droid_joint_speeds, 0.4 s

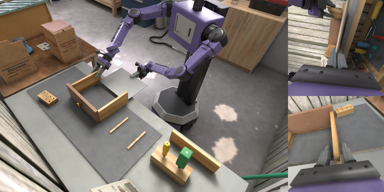R joints 84 20 73 61 38 31 52, 771 -87 848, 78 24 -58, 29 -96 -1, 39. L joints 46 2 78 74 -87 127 -24, 526 -13 783, 96 29 7, 7 2 -100, 7. Torso joints 699. Base. Camera 947 845 1624, -36 -57 -74, -87 49 4

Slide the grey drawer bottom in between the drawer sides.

[-0.01, 0.00, 0.01, -0.01, -0.05, 0.00, 0.03, 1.00, 0.08, 0.00, 0.02, -0.14, 0.22, -0.24, 0.21, 1.00, 0.000, 0.000, 0.000, 0.000]
